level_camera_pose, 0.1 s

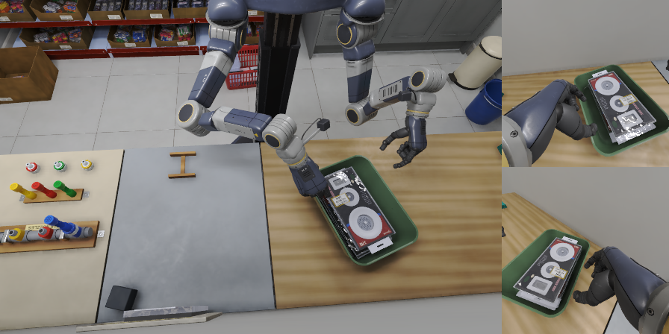R 219 740 320, 39 90 18, 40 1 -92, 35, tips 15 12 125, 15 81 125, 6 44 74, -10 40 66, -22 39 59. L 454 742 420, -41 90 -17, -39 -1 92, 35, tips 15 -13 124, 15 -81 125, 6 -44 75, -10 -41 66, -21 -39 59. Base. Camera 951, 2 89 45, 100 -2 0
R555685330539590518540501408035t500500500i500500500m500500500r500500500l500500500 L614685355459590483461499592035t500500500i500500500m500500500r500500500l500500500 B500500500

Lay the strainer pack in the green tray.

done
